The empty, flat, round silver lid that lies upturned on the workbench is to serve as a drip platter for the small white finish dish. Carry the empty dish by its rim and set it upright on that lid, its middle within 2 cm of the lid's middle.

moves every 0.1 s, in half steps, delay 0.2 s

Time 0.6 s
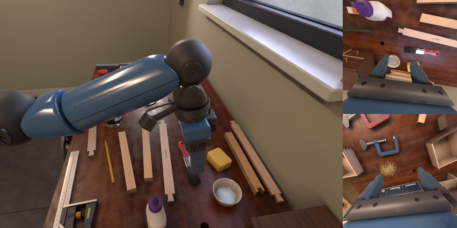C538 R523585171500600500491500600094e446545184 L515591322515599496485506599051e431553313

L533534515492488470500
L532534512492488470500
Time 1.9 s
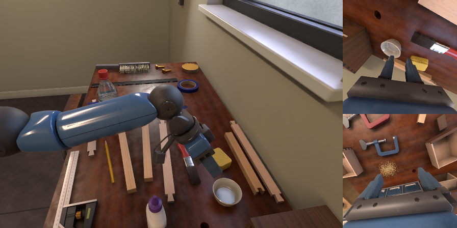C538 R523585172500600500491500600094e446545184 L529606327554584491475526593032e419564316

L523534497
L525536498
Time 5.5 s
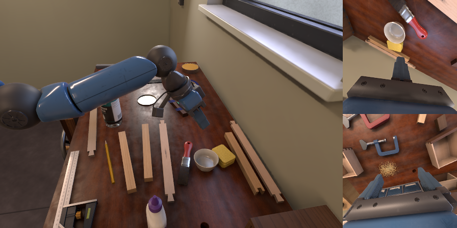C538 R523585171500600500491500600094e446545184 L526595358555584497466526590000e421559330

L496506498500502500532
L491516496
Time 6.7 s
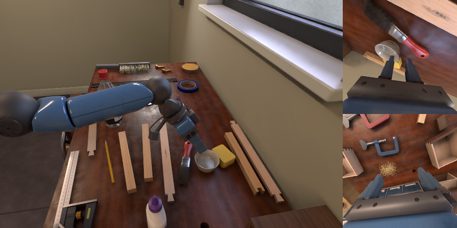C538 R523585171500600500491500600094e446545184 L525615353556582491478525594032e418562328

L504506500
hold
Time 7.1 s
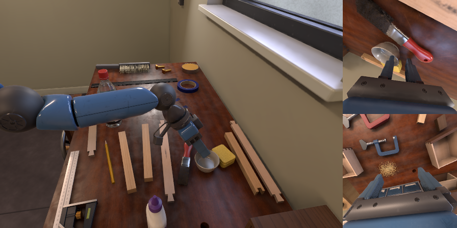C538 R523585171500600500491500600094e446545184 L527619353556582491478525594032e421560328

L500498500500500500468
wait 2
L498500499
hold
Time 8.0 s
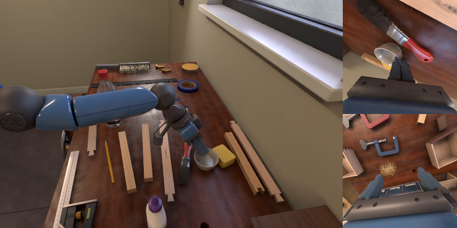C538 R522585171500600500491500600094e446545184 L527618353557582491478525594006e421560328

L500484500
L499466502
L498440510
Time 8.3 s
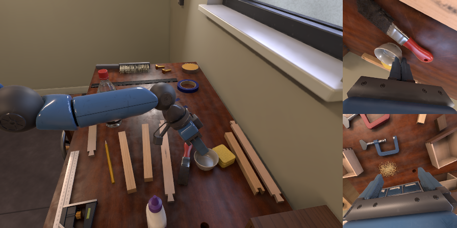C538 R522585171500600500491500600094e446545184 L527618353556582491478526594006e421560328

L491422525500496500500
L480426550500494500500
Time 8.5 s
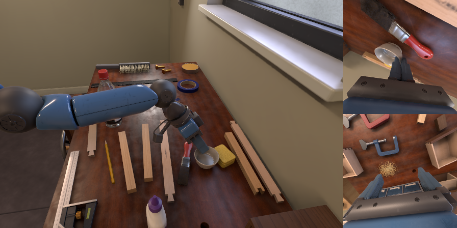C538 R523585172500600500491500600094e446545184 L527615353556582491478525594006e420560328

L470442576500492500500
L465462592500490500500
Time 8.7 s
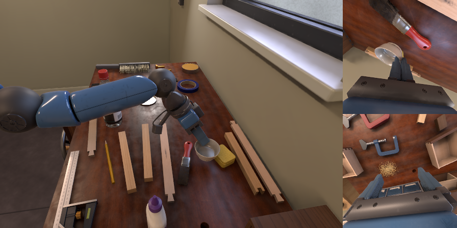C538 R523585171500600500491500600094e446545184 L527607355556582492477525594006e420560329

L465478598500490500500
L464486600500488500500
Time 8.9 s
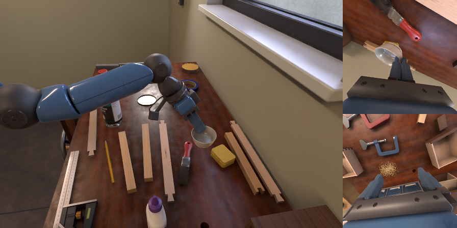C538 R523585171500600500491500600094e446545184 L523600363557582494474525593006e419560332

L461486601500488500500
L460488598501488498500
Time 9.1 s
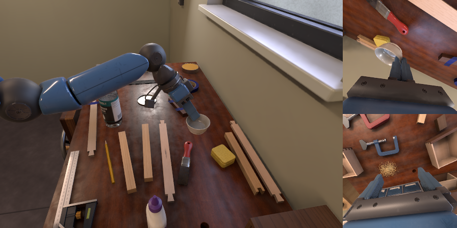C538 R522585172500600500491500600094e446545184 L519598374557582496470525592006e417559337

L462486599501486498500
L460486600500486500500
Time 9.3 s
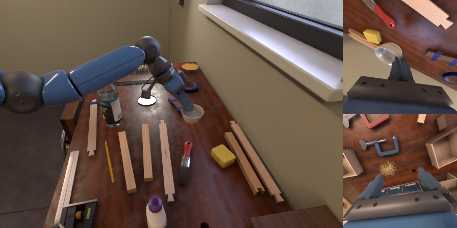C538 R523585172500600500491500600094e446545184 L515596386557582498466525591006e416557342

L458488599500486500500
L454490598500486500500
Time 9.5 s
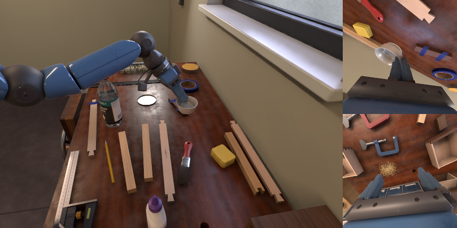C538 R523585171500600500491500600094e446545184 L511595396557582502462525589006e415555347

L450490596500488500500
L444490591500488500500
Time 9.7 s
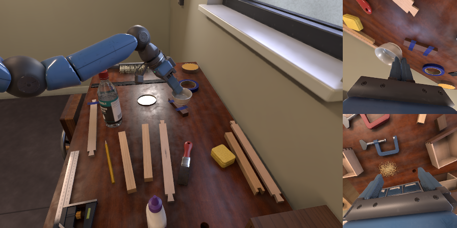C538 R523585171500600500491500600094e446545184 L506594408557582504457525587006e413552352

L437492586500488500500
L427494575502488501500
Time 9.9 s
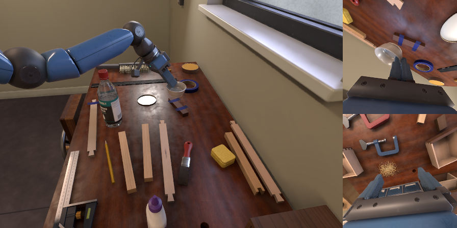C538 R523585172500600500491500600094e446545184 L501593418557582507453525584006e412549357

L418500562502488501500
L412520544500488500500
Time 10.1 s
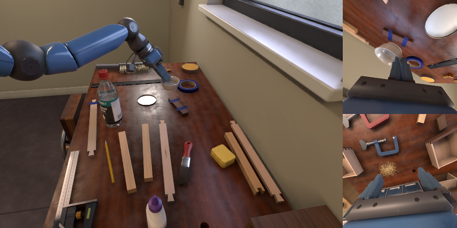C538 R523585172500600500491500600094e446545184 L494592428556582509449525582006e409547362

L414540530500490500500
L435562517500492500500
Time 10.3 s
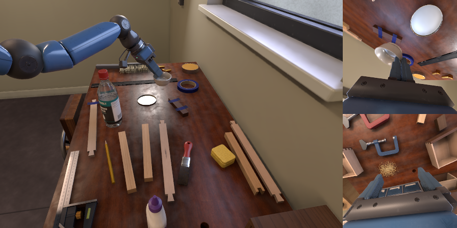C538 R523585172500600500491500600094e446545184 L485592435555582513445525580006e405548364

L461572509500492500500
L483564503500494500500
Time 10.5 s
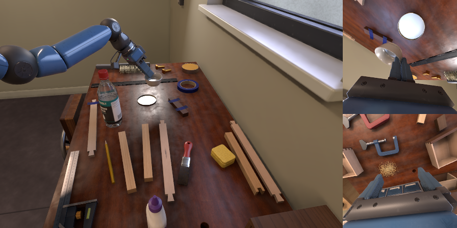C538 R522585172500600500491500600094e446545184 L476597439555582515442525578006e399553364

L495544502
L498520499
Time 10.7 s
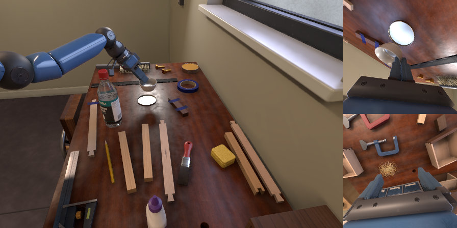C538 R522584172500600500491500600094e446545184 L471605440555582516440525576006e397556363

hold
L498498499
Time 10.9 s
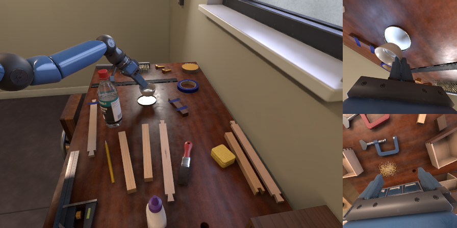C538 R523585172500600500491500600094e446545184 L470610440554582517439525575006e396556363

hold
L498500499
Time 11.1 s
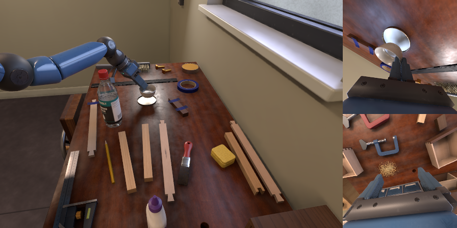C538 R523585172500600500491500600094e446545184 L470611440554582517439525575006e396556362

L497508497496500498500
L494516493495500496500
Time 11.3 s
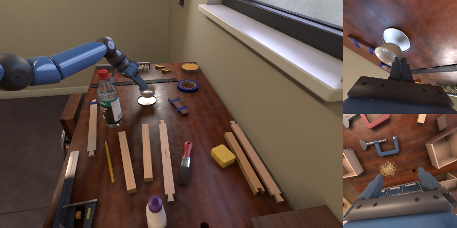C538 R522585172500600500491500600094e446545184 L470611440554582517439525575006e396556363

L494522493494500495500
L494524493493500497500
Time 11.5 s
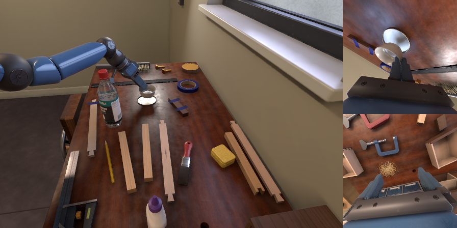C538 R523585172500600500491500600094e446545184 L470612440555582516439526575006e396556363

L497520497
L499516497500500500526
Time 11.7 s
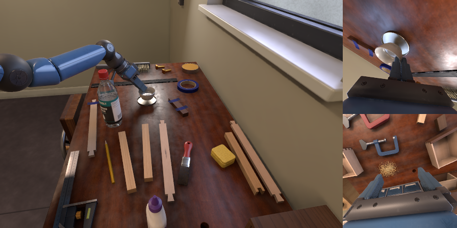C538 R523585172500600500491500600094e446545184 L469615439556582514440529574006e395556363

L501508498
hold
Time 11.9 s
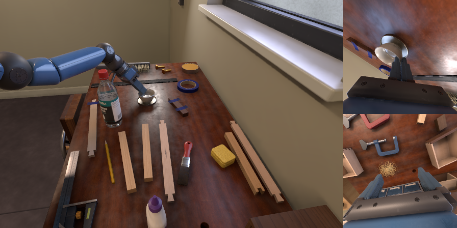C538 R522585172500600500491500600094e446545184 L469617439557581513440530574006e395556363

hold
hold
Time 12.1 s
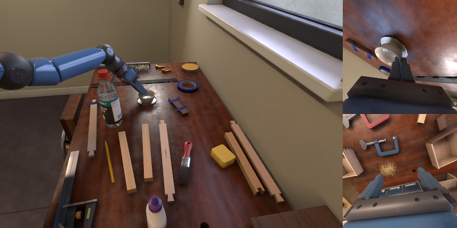C538 R522585172500600500491500600094e446545184 L469618439557581513440530574007e395556363

hold
hold
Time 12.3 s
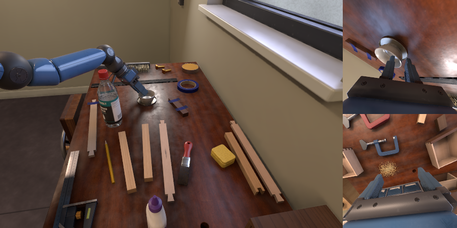C538 R522585171500600500491500600094e446545184 L469618438557581513440530574032e395556363

hold
L492488499
L482474496
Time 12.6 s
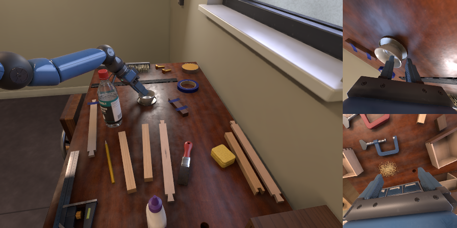C538 R523585172500600500491500600094e446545184 L469618439557581513440530574032e395556363

L470458493
L460444491500500500540
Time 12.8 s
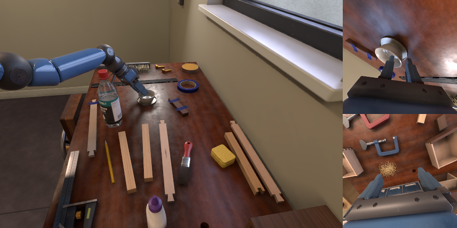C538 R523585171500600500491500600094e446545184 L469617438557581513440530574032e395556363

L457438489498500499540
L458440490498500499540
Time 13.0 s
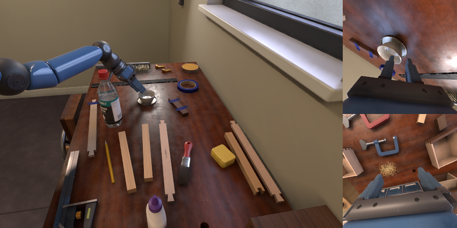C538 R523585172500600500491500600094e446545184 L466613438556581513440530574032e392560361

L468454492500500500540
L480470495500500500540
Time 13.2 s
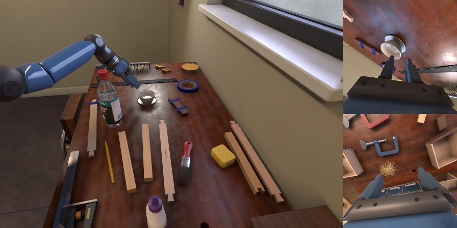C538 R522585172500600500491500600094e446545184 L461606437557581513440530574033e389563359

L492486499500500500532
L497494501
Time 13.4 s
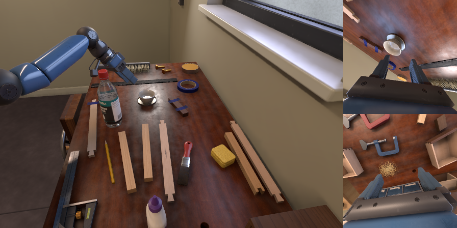C538 R522585171500600500491500600094e446545184 L457601436557581513439530574062e387565358

hold
hold
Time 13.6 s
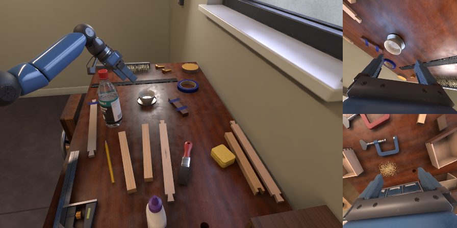C538 R522585171500600500491500600094e446545184 L456599435557581514439530574091e387565357

hold
hold
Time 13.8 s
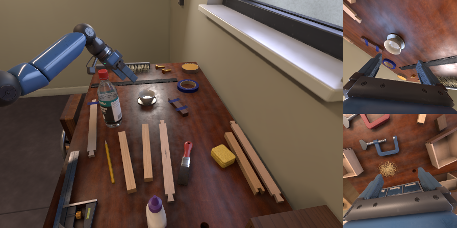C538 R523585172500600500491500600094e446545184 L456599436557581514439530574094e387565357

hold
hold
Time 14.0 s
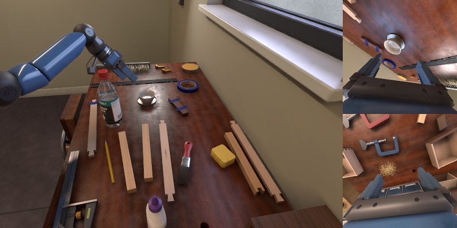C538 R522585172500600500491500600094e446545184 L456599436557581513439530574094e387565357

hold
hold
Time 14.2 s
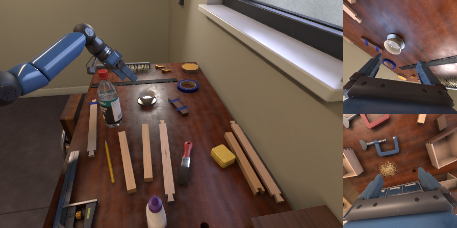C538 R522585172500600500491500600094e446545184 L456599436557581513439530574094e387565357

hold
hold
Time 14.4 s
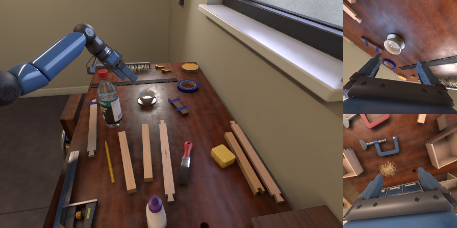C538 R523585172500600500491500600094e446545184 L456599436557581513439530574094e387565357

done
